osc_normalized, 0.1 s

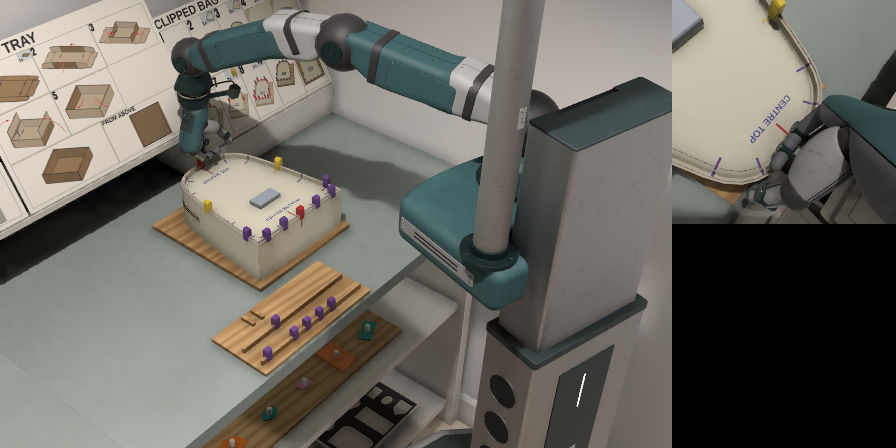R 663 257 913, 17 -57 -80, -19 78 -60, 15, tips 21 8 125, 20 38 112, 5 39 61. Base. Camera -830 993 1979, 65 -46 -60, -57 -82 1

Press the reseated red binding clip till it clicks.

[0.000, 0.000, 0.000, 0.000, 0.000, 0.000, 0.65, 0.000, 0.000, 0.000, 0.000, 0.000, 0.000, 0.004, -0.008, -0.013, 0.000, 0.000, 0.000]
